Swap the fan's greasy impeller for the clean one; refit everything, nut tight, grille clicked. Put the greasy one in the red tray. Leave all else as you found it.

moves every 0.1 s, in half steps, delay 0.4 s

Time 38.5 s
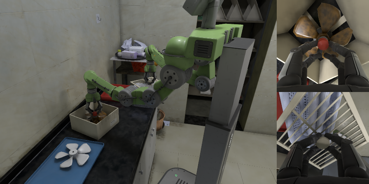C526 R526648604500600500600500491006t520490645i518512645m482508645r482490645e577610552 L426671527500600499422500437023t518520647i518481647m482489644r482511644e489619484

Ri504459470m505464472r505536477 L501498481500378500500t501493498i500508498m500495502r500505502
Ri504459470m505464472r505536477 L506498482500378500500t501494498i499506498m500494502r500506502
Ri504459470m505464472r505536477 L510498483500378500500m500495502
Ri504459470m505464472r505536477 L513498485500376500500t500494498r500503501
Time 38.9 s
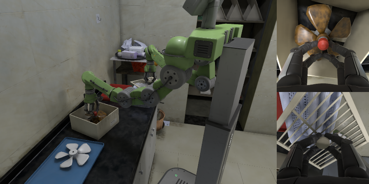C526 R525648604500600500600500490006t520490645i518512645m482508645r482490645e577610552 L424671524500600500499500400022t518520647i518481647m482492642r482507643e489621482

Ri505459470m505464472r505536477 L517498487500376500500t500492497i499509497m500501499r500499499
Ri505459470m505464472r505536477 L519498491500382500500t500489496i499512496m500506498r500495498
Ri505459470m505464472r505536477 L514498495500422500500t500488496i499514495m500507497r500493497
Ri505459470m505464472r505536477 L507498497500468500500t500487495i500517494m500508497r500492497
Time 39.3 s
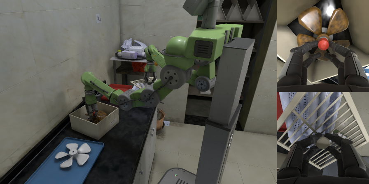C526 R525648604500600500600500490006t520490645i518512645m482508645r482490645e577610552 L426671521500600500568500427023t519520647i518480647m482487645r482512645e490625480

Ri505459470m505464472r505536477 L501498498500494500500t500488496i500516494m500505498r500495498
Ri505459470m505464472r505536477 Lt500489496i499514495m500501500r500499500
Ri505459470m505464472r505536477 Lt500492497i500511496
Ri505459470m505464472r505536477 Lt500497499i500504499
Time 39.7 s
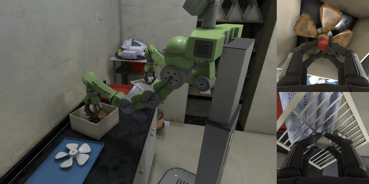C526 R526648604500600500600500490006t520490645i518512645m482508645r482490645e577610552 L428671519500600500599500485022t518519647i518481647m482492643r482508643e492627479

Ri505459470m505464472r505536477 Lt500501500i500499500m500500499r500500499
Ri505459470m505464472r505536477 Lm500499500r500501500
Ri505459470m505464472r505536477 L501498498500504500500t500501500i500498500m500498500r500502500
Ri505459470m505464472r505536477 L497498500500542500500t500502500i500497500m500497500r500503500
Ri505459470m505464472r505536477 L489498505500588500500t500505500i500495500m500493501r500507501
Ri505459470m505464472r505536477 L487498508500614500500t500506500i500494500m500488503r500513503
Ri505459470m505464472r505536477 L487498511500620500500t500503500i500496500m500487504r500514504
